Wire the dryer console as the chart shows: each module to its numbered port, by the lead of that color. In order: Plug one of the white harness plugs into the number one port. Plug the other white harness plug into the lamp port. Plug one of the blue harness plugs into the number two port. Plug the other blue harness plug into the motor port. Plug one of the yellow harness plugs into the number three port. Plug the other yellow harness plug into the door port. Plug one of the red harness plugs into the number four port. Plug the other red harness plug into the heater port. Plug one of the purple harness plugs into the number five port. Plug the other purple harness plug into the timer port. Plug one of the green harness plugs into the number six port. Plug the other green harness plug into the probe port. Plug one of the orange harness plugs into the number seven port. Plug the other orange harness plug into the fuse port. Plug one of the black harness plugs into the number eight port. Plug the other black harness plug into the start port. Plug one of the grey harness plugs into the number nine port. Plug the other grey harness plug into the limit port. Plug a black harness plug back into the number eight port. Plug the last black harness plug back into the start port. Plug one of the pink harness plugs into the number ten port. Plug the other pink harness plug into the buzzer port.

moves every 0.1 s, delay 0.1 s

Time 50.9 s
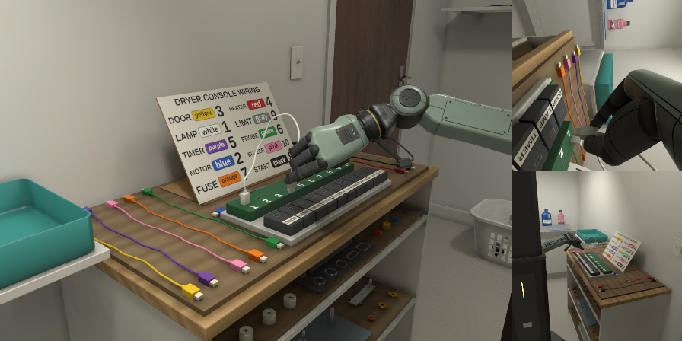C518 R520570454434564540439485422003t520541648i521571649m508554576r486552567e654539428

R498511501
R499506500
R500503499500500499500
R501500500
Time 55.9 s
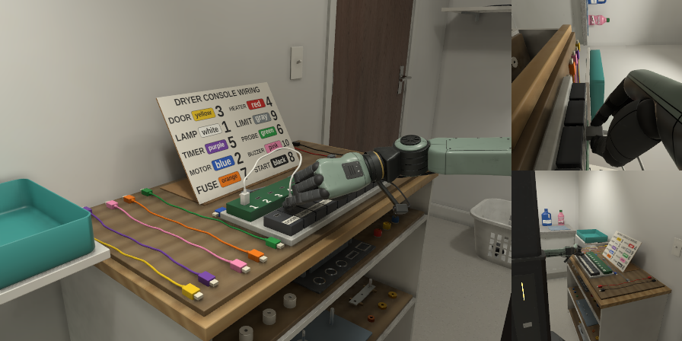C518 R520583455424553537441468426000t511545646i521573650m508554576r486552567e657539427

R500504500499499498500t506514496i503483494
R500498500t501500500i500499500
R499498500t500499500i500501500
hold
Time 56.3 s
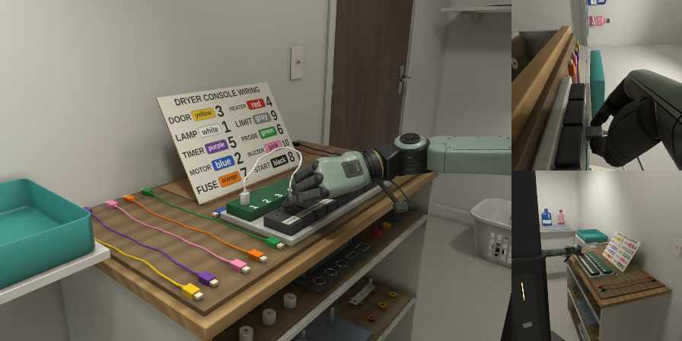C518 R520583455425555536441468426001t511544646i521574650m508554576r486552567e657540427

Rt500500499
R500499500i500501500
R502497499t500498500i499503500
R504495498500500501500t500498500
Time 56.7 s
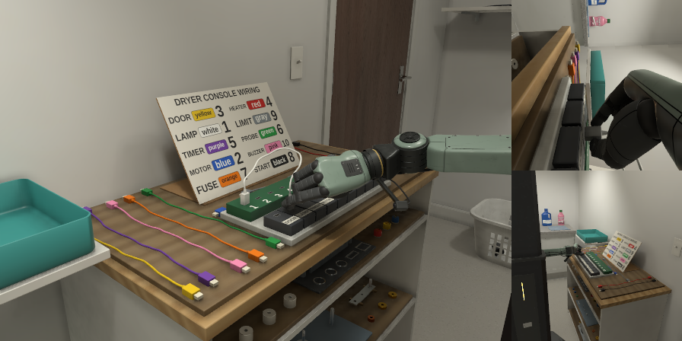C518 R520582455425555536441468426004t511542646i521576650m508554576r486552567e657540427

R507490497499501502500
R510484495497502503500t503497501i500499499m500498504r500498504
R513476494491504503500t506496502i500499500m500499504r501497507
R515470494485506502500t506496502m500499509r501498509
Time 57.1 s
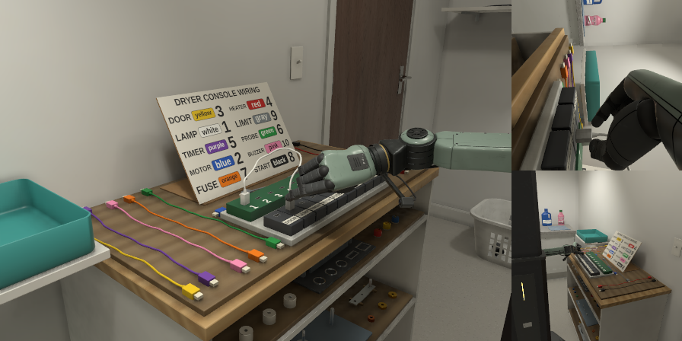C518 R523578454424554536441465428007t511540646i520578650m508554577r486551568e662540425

R516466494479508503500t505497502r500499507
R515464495475509503500r500499505
R511466499474509503500m499500503
R506468505474510503500t501500500m499500503r500500502
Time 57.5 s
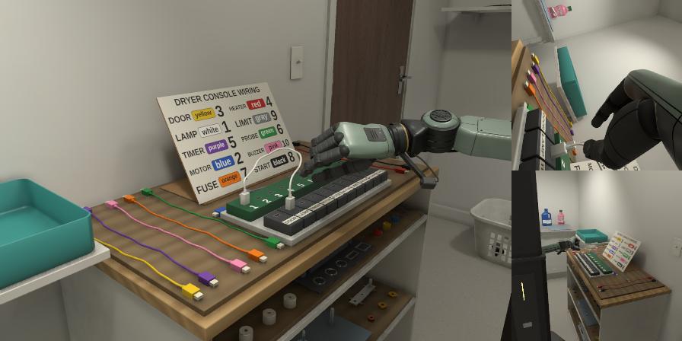C518 R530563451426561527435444449011t518535648i520578650m509552586r486549578e671539421

R499472513473511504500
R493476520473511504500m500500502
R490480524475510504500
R490483525477510504500
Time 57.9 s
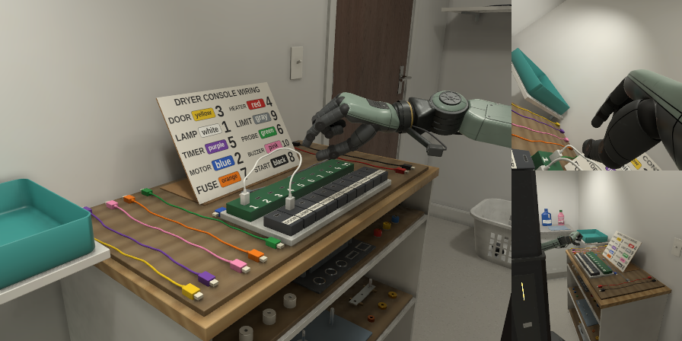C518 R531551455426566513433427487010t519535648i520578650m508552589r486549579e671539420

R491487520482508503500
R494492513489505502500
R497496507494503502500
hold
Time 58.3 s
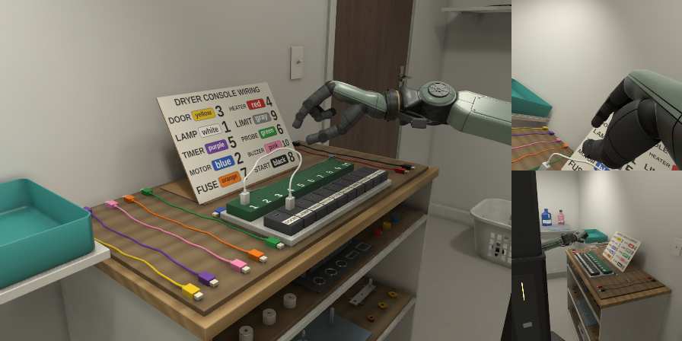C518 R527545464424565503436424515010t519535648i520577650m508552589r486549580e666539423

hold
hold
hold
B494500499
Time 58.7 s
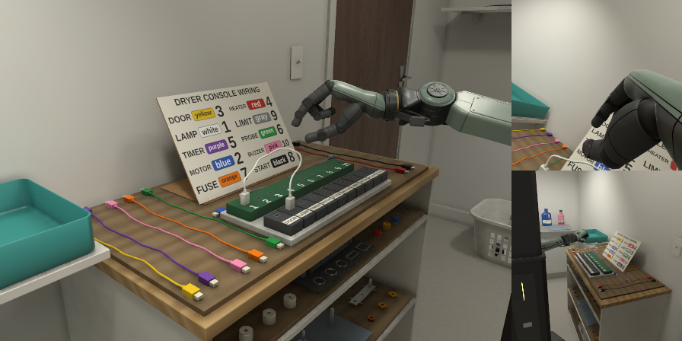C518 R526545464423564502437424517010t519535648i520577650m508552589r486549580e666539423

B485500499
B475500499
B467500498
B459500498
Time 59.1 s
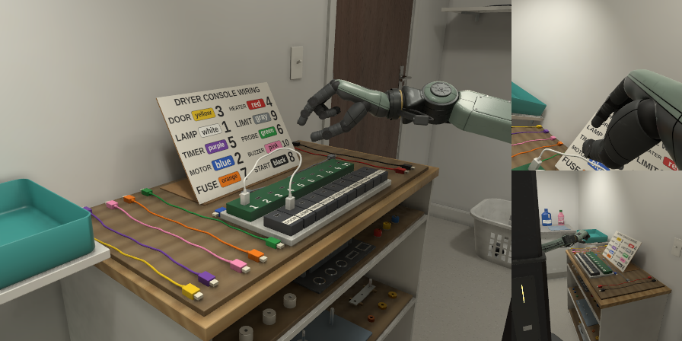C518 R531545470423564503437424517010t519535648i520577650m508552589r486549580e670539427

B452500498
B447500497
B443500496
B441500496
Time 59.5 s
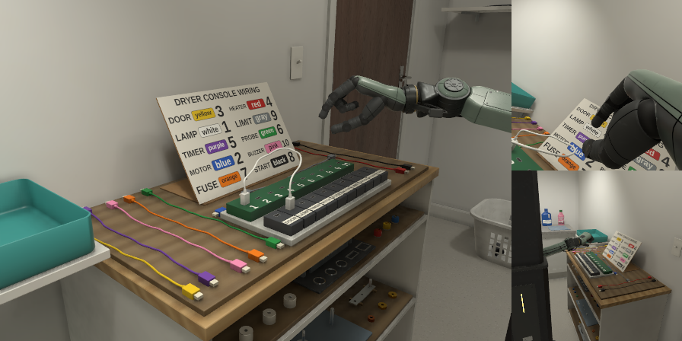C518 R546545488423564503437424518010t519535648i520577650m508552589r486549580e683539443

B441500497
B442500497
B445500497
B451500497
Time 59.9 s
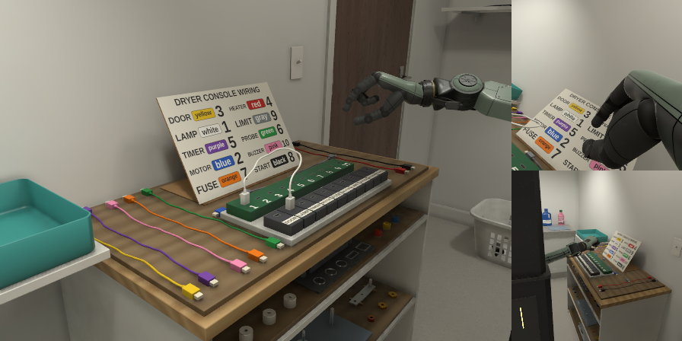C518 R563545509423564504438424518010t519535648i520577650m508552589r486549580e700539462

B457500497
B464500498
B473500498
B482500499
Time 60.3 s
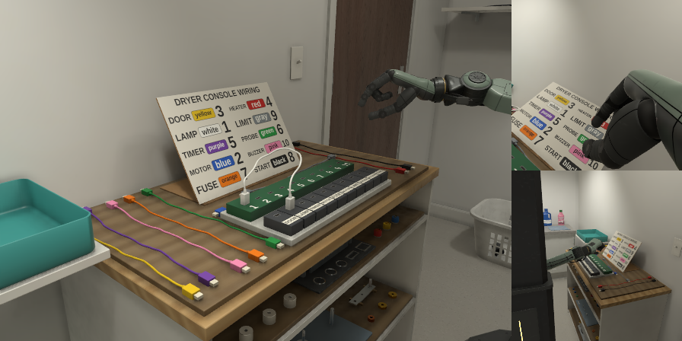C518 R575545524423564504438424519010t519535648i520577650m508552589r486549580e712539477

B491500500
hold
hold
hold
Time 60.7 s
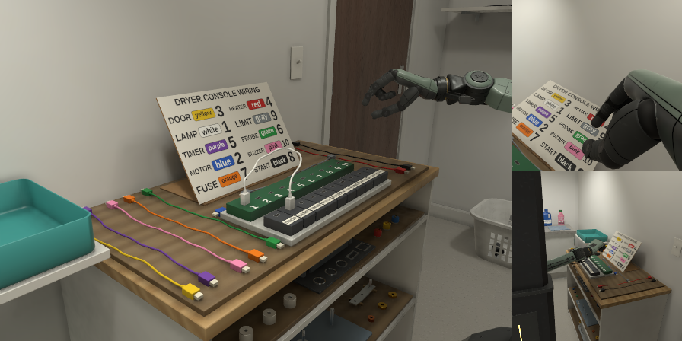C518 R577545526423564505438424519010t519535648i520577650m508552589r486549580e716539481

hold
hold
R496503505498500498500t500502500i500496500
R490508509496499494500t501504500i501494500
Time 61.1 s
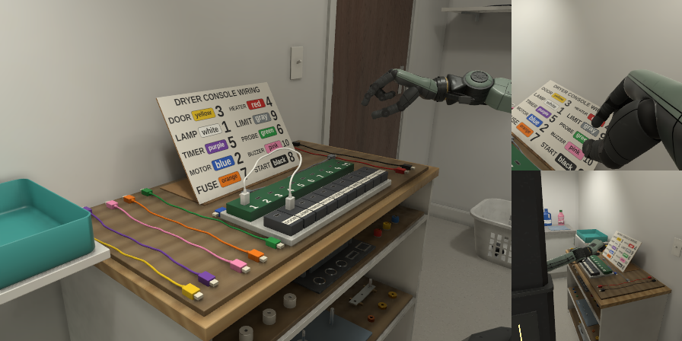C518 R577545526423564504438424519010t519535648i520577650m508552589r486549580e716539481

R482514516492499490500t500504500i501494500
R477519523489500485500t500504500i501494500
R474521527487502481500t500504500i501495500
R473522528486504479500t500504500i500497500
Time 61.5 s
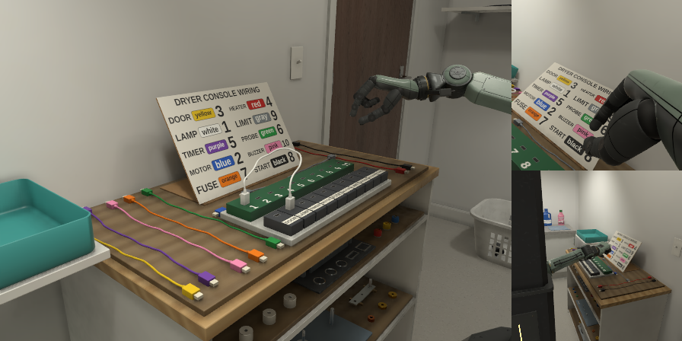C518 R569552534436577494425440528002t519540648i522570651m508552589r486549580e704539487

R474521527486507478500t500504500
R475520526486509477500t500502500i500497499
R476519524488511477500i500499500
R477519522489513477500t500501500
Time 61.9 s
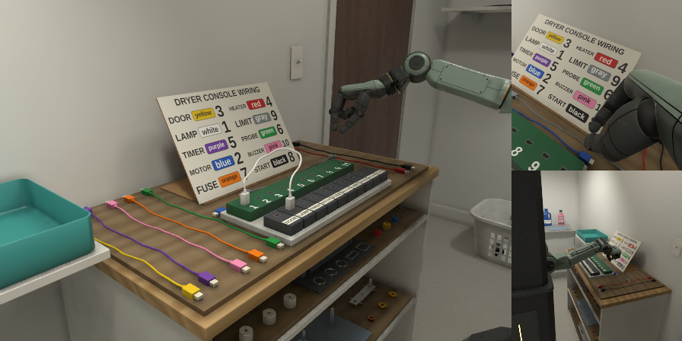C518 R559563545463591480415476546000t520544649i522566650m508552589r486549580e683534501

R480519518491513478500i500501500
R483521514493511480500
R488522510495509483500
R493521506497506487500
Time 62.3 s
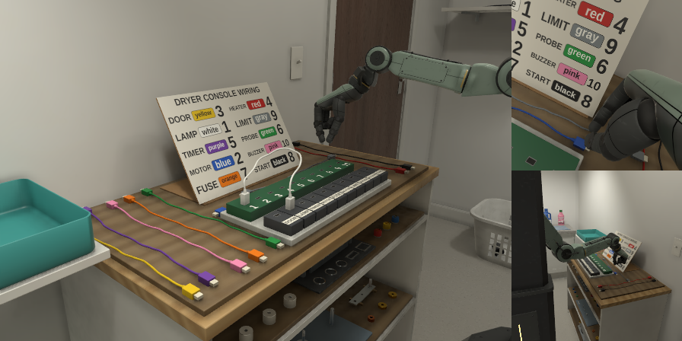C518 R552573552489595471422510562000t520545649i522567650m508552589r486549580e662523511

R497519502498503492500
R499514500499501495500
R500507500
R500502500500500499500
